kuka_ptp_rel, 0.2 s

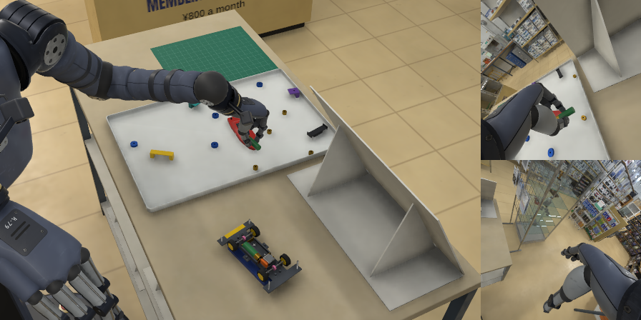R joints 112 52 -75 118 84 -97 64, 472 -189 468, 0 0 -100, 100 0 0, 96, tips 15 -12 123, 21 106 124, 4 106 125, -13 107 122, -28 104 102. L joints -15 38 19 117 9 -90 60, 386 516 84, 0 0 -100, -47 -88 -1, 3, tips 16 -34 124, 17 -57 126, 6 -45 63, -10 -43 56, -22 -42 51. Torso joints 733. Base. Camera 789 -418 1010, -30 65 -70, 91 42 0

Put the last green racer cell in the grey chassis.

L: PTP_REL {A1 6.40, A2 -2.17, A3 -8.20, A4 1.26, A5 -4.77, A6 -5.43, A7 2.99}
L: GRIP(0.0)
